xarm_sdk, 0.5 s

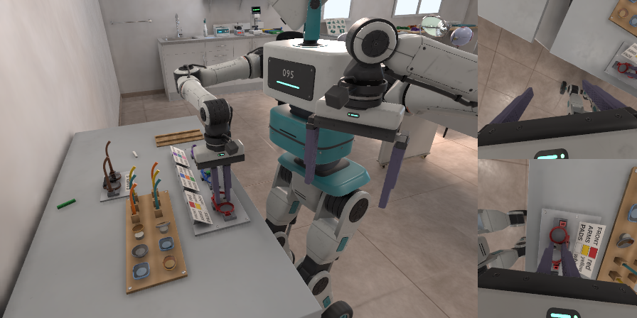R 414 45 38, 0 1 -100, 97 -23 0, 19. L 319 370 219, 0 0 -100, 38 -93 0, 128. Base. Camera 719 649 534, -45 -75 -48, -85 53 -3
right.set_servo_cartesian([414.1, 44.9, 38.2, -179.8, -0.4, 76.8])
right.set_gripper_position(126)
left.set_servo_cartesian([319.2, 370.0, 219.4, -179.9, -0.2, 22.2])
left.set_gripper_position(850)
base.move(0.0, 0.0, 0.0)

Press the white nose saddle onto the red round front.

right.set_servo_cartesian([413.1, 44.2, 30.2, -179.7, -0.3, 76.8])
right.set_gripper_position(0)
left.set_servo_cartesian([319.6, 370.1, 219.1, -179.9, -0.1, 22.2])
